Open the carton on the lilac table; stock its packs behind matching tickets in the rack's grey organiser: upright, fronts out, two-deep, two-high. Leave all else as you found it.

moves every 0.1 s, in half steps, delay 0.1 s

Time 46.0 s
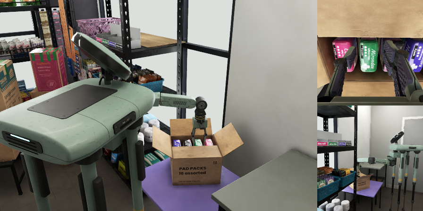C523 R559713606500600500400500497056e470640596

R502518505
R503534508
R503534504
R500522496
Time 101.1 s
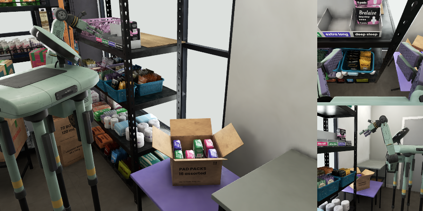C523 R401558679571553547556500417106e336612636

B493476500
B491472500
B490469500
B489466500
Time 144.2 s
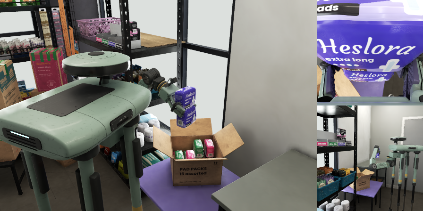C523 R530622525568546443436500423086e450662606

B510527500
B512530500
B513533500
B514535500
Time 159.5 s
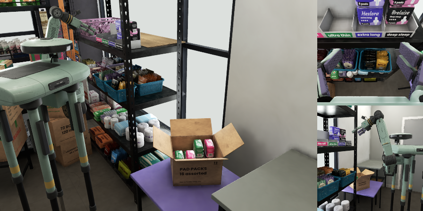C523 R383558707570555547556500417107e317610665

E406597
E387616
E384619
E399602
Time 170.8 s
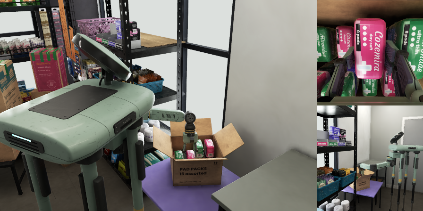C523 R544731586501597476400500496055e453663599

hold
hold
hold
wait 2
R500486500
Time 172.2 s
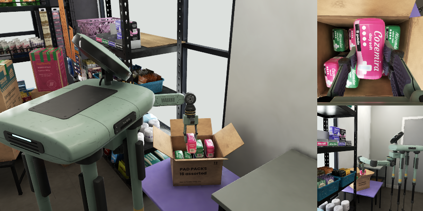C523 R544695588502597476400501496045e453645599

R515420479499482502500
R524450463500472500500
R531476453500464500500
R533492449500462500500
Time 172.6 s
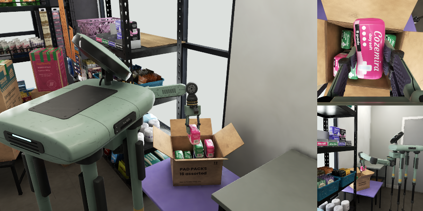C523 R549683581506597477403500478045e456637598

R532498447498462499500
R530498446498462499500
R531498448500462500500
R532496447500462500500
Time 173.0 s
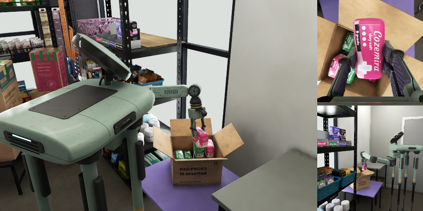C523 R555682570512597479413500451045e460633597

R531496448498462499500
R532496447498462499500
R533496449500462500500
R532496447500462500500
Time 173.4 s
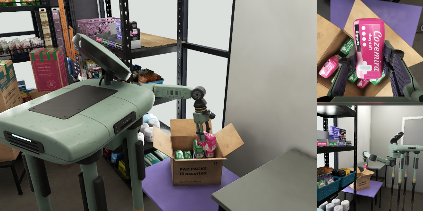C523 R561682560516597482427500431045e463629595

R530496450500462500500e535490493
R531496448500462500500e543502495
R531496448499462497500e545510496
R532496447499462497500e549504491
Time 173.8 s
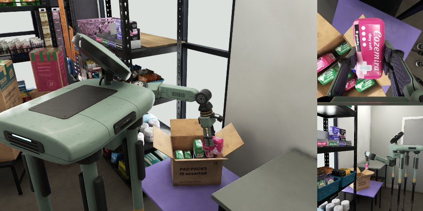C523 R569681547521597489452500412045e474626593

R531496448500462500500e552496486
R531496448500462500500e557502484
R530496450500462500500e557498482
R531496448498462499500e558498478
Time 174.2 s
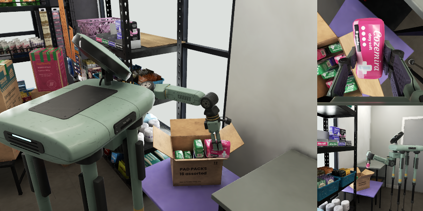C523 R576680536524597495478500402045e486626589

R531496448500462500500e561504477
R530496446500462500500e562498471
R531496448501462498500e558488465
R531496448501462498500e563502465
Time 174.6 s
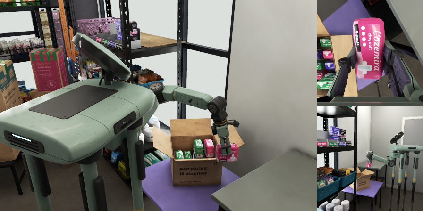C523 R581680526524597501503500400045e496625585

R531496448500462500500e564506463
R531498448498462499500e560496457
R531496448499462497500e561504455
R529496447500462500500e562514453
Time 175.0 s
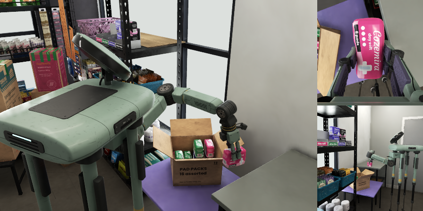C523 R588679515523597508531500405045e510625577

R529498447500462500500e559506447
R531500448500462500500e551494443
R531498448501464498500
R528498449501464498500
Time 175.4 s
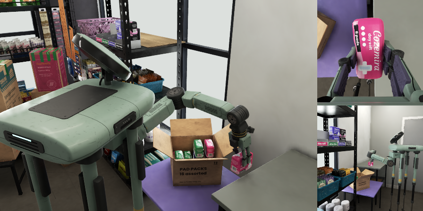C523 R595679504520597514556500417045e522626565

R529500447500462500500
R531500448498462499500
R531500448498462499500
R530498446501462498500
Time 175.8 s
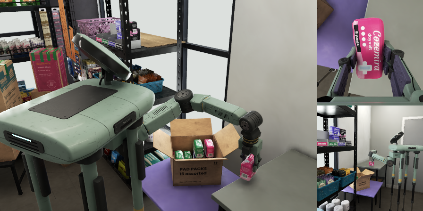C523 R601679493515597518577500436045e531624552

R529500447501464498500
R525510455501470498500
R516530472500480500500
R509540487500490500500
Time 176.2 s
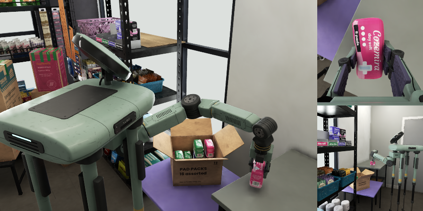C523 R607681482510597522591501458045e540627535

R505534496
R500520500
R497510501
hold
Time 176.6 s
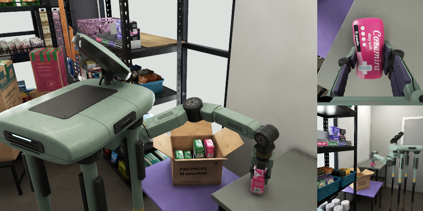C523 R607686482510597523591500459045e540629535

hold
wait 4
R500500500500498500509
hold
R500500500500500500500
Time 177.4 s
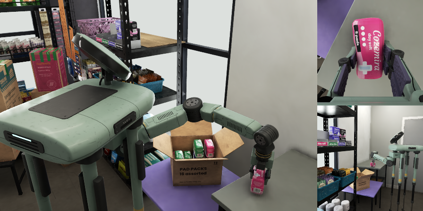C523 R607687482510597522592500460045e540629535

hold
hold
hold
R500482500
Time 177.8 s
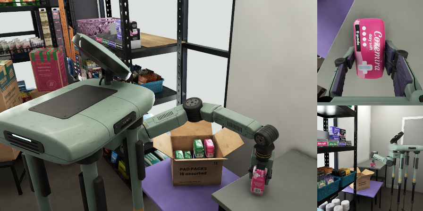C523 R607687482510597522592500460054e540629535

R500454500
R498432508500506500500
R494432524499514502500
R491454545501524503500
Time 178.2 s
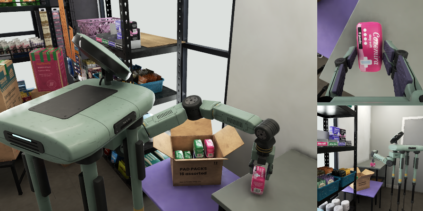C523 R607678482510597522591500458054e539625535

R488484559501532503500
R485506564500538504500
R483514568500538504500
R483514568500538504500
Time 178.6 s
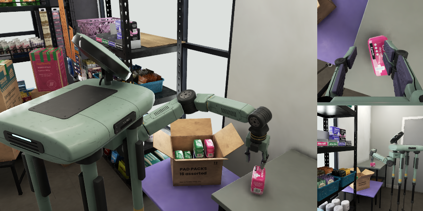C523 R604673495513597519577502436054e532623549

R485514569502538505500
R486512567500540504500
R484512566501538503500
R484512566501538503500
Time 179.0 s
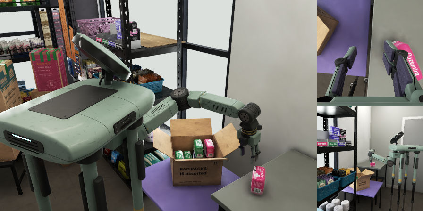C523 R601676508515598516559504419054e526624560

R484512566502538505500
R484512566502538505500
R485512564500538504500
R484512566500538504500
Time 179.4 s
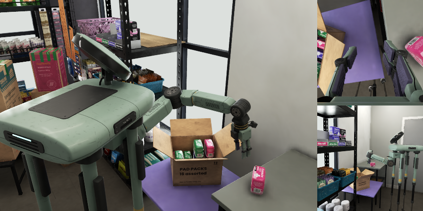C523 R597679524517598512530506405054e515628573

R483512568501538503500
R484512566501538503500e459526540
R484512566500538504500
R484512566500538504500
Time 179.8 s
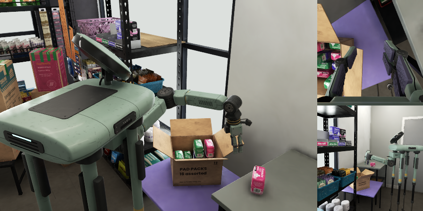C523 R594681538517598507502507400054e506633582

R484512566503538504500
R484512566504538502500
R486514567504538502500
R486512567504538502500
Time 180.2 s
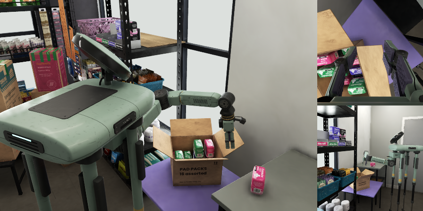C523 R591684551516599504477508403054e500636587

R484512566504540500500
R484512566504538500500
R484512566504538500500
R484512566504538500500
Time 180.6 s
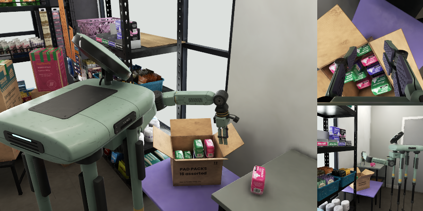C523 R588686565517599502451510414054e492640591

R484512566504538500500
R483512568504538500500
R484512566504538502500
R484512566504540502500
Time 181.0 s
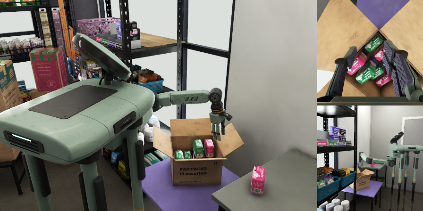C523 R584689579517599500428512431054e486644594

R484512566504540500500
R484512566504538500500
R484512566504538500500
R484512566504538500500
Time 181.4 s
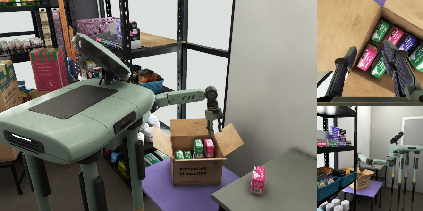C523 R580692595516599497410513458054e481647596

R483512568504538500500
R484518566504538500500
R485526564504538500500
R489550553504532500500
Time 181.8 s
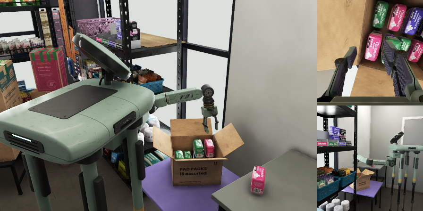C523 R577695610515599495402514485054e480649596

R496580529503518499500
R502588510
R503576504
R502546501
